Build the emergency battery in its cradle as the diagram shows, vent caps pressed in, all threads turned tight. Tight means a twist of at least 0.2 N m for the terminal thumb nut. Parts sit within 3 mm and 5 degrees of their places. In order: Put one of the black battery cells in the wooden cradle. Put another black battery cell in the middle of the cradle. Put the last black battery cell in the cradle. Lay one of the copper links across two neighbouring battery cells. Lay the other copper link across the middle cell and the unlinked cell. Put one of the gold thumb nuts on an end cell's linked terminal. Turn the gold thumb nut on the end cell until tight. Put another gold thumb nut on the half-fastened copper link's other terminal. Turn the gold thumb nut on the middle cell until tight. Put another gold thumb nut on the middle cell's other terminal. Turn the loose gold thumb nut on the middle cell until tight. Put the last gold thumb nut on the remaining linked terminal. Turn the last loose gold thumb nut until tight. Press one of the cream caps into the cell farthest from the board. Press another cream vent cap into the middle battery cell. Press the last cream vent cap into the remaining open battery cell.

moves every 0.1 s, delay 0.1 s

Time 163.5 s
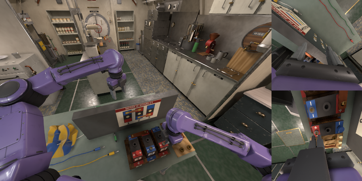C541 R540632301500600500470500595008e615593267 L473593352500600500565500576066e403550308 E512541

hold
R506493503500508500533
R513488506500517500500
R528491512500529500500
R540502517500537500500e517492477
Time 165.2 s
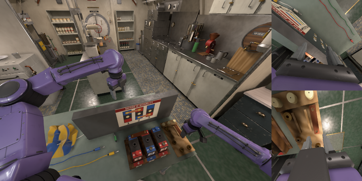C541 R583660321500600500597500526041e624594248 L473593352500600500565500576066e402551308 E512541

R499502500
hold
hold
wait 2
R500506500
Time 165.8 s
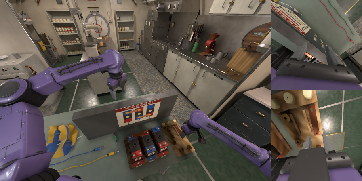C541 R584661321500600500597500525041e624594248 L473593352500600500565500576066e402551308 E512541

R501513500500499499500
R501519500
R501520500500499500500
R501516500
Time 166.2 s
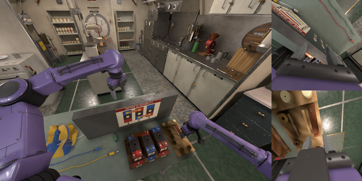C541 R584665321501600500597499526041e624596249 L473593352500600500565500576066e403551308 E512541

R500512499
R500506499
hold
hold
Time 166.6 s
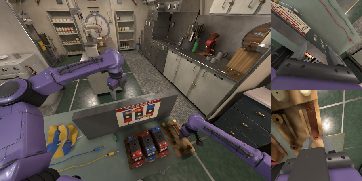C541 R584669321500600500596500526041e623597249 L473593352500600500565500576066e403551308 E512541

hold
R500500500500500500469
hold
hold
hold
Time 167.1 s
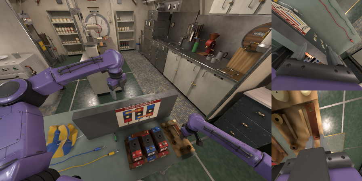C541 R584669321500600500596500526022e623597249 L473593352500600500565500576066e403551308 E512541

R500492500500497500500
R499477500500491500500e502495499
R496459499500482500500e504489498
R491446497500472500500e505485499
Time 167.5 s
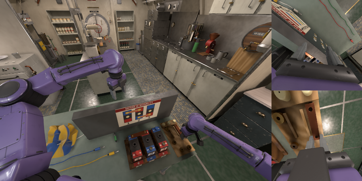C541 R584665321500600500595500532022e624595248 L473593352500600500565500576066e402550308 E512541

R484440493500464500500e504483502
R476440489499460500500e502484506
R469444486499459500500
R461450483499459500500
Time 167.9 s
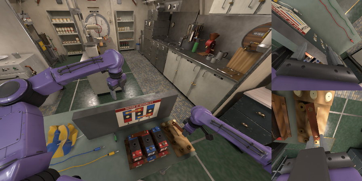C541 R578645318500600500574500568022e625590249 L473593352500600500565500576066e402551308 E512541

R455457481500459500500
R450462478500459500500e491493522
R446468476500459500500
R444473475500459500500
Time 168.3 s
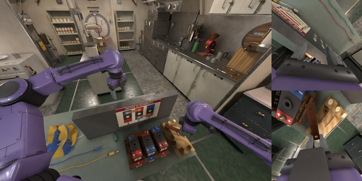C541 R565632313501600500538500592022e624586254 L473593352500600500565500576066e403551308 E512541

R446481476499461501500
R451491478499465501500e479503530
R462504483499472501500e482512522
R475518489500478501500e487521511
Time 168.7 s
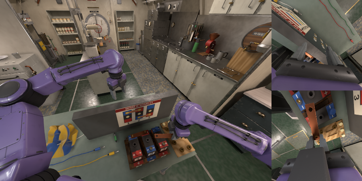C541 R545625304501600500487500599022e616587266 L473593352500600500565500576066e403551308 E512541

R488523494500485500500e494521502
R496519497
R500511499500497500500
R500505500
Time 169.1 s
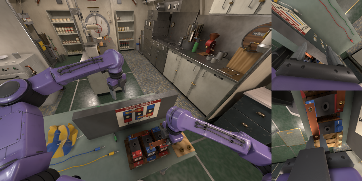C541 R540631302501600500471501596022e614592267 L473593352500600500565500576066e402551308 E512541

hold
hold
hold
hold
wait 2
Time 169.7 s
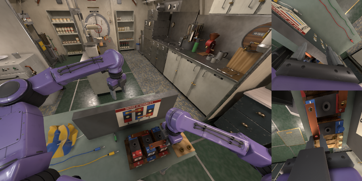C541 R540632302501600500470501596022e614593267 L473593352500600500565500576066e402551308 E512541

R500502500
R501505500501499501500
R501508500
R501509499
R500511499500500500500
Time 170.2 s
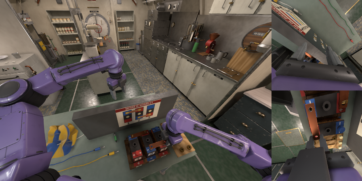C541 R540635302500600500470500595022e615594266 L473593352500600500565500576066e402551308 E512541

R499512499
R500513500
R500512500e498510497
hold
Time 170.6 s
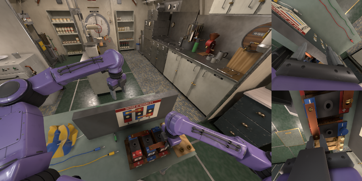C541 R540639302500600500470500595022e614597265 L473593352500600500565500576066e403551308 E512541

hold
hold
hold
R500501500500500500512
hold
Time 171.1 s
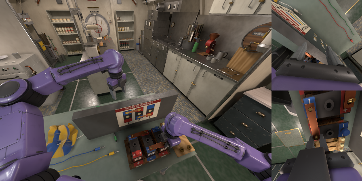C541 R540640302500600500470500595022e614598264 L473593352500600500565500576066e403551308 E512541

hold
hold
R500492500
R500479500
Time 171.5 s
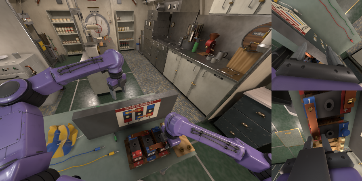C541 R540639302500600500470500595034e614598265 L473593352500600500565500576066e403551308 E512541

R502469501500498500500
R506467503500494500500e505481503
R515477506500490500508e508491494
R526493511500487500500e510502485
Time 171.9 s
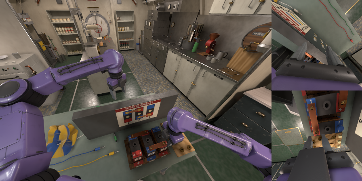C541 R542629302500600501464499593038e616592266 L473593352500600500565500576066e403551308 E512541

R536511515500484500500e512512476
R542525518500482500500e512519471
R542535517500480500500e509524470
R538543516500480500500e505526472
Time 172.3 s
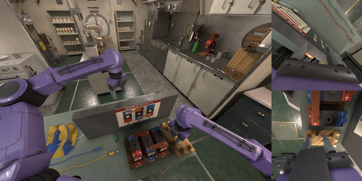C541 R555635308500600500446500584042e620597257 L473593352500600500565500576066e402551308 E512541

R529549512500480500500e500527476
R520553509500480499500e496528480
R512550505501483499500e494525484
R506541502501489500500e494520489
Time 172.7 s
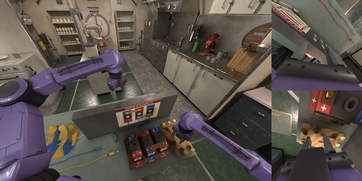C541 R563651312500600499429500571042e620604251 L473593352500600500565500576066e402551308 E512541

R501528501501494500500
R499514500
R499505500
hold
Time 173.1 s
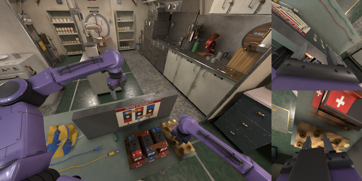C541 R564660312500600500424500565042e618609248 L473593352500600500565500576066e403551308 E512541

hold
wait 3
R500509500
R500517500
R500523500
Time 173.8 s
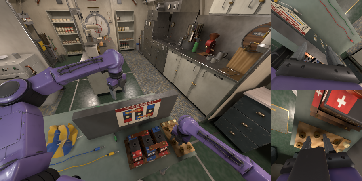C541 R564662312500600500424500565042e618610247 L473593352500600500565500576066e403551308 E512541

R500521500
R500515499e496508497
R500507500500500500470
R500502500
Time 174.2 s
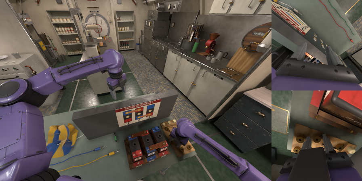C541 R564668312500600500424500565028e616613246 L473593352500600500565500576066e402551308 E512541

R500500500
hold
R500498500
R499484500
R498468500500498500500
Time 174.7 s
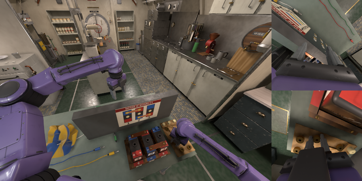C541 R564667312500600500424500565026e617612246 L473593352500600500565500576066e403550308 E512541

R494451500500494500500e506482511
R490442499500490500500e504480516
R481439500500482500500e499481524
R473440500500474500500e495480531
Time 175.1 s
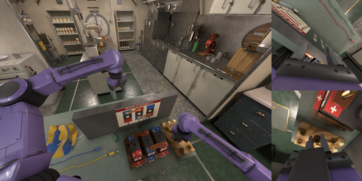C541 R561649312500600501418500557026e618606251 L473593352500600500565500576066e402551308 E512541

R463445500499464500500e488482538
R455451499499457500500e481483543
R448458499500450500500e475480546
R443465499500445500500
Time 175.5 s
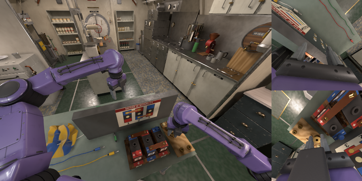C541 R547631312500600500401500512026e613599266 L473593352500600500565500576066e402551308 E512541

R440473499500442500500e464480546
R438479499500440501500e457487543
R437484499500440501500e456490538
R437488499500439501500e452491534
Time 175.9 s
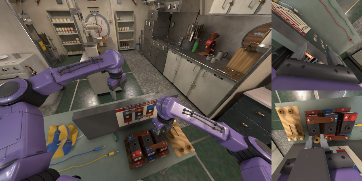C541 R525623311501600500417500444026e599594281 L473593352500600500565500576066e403551308 E512541

R437492499500439501500e450492530
R437496499500439501500e448496525
R440503499500442501500e448502519
R446510500501448501500e450512512
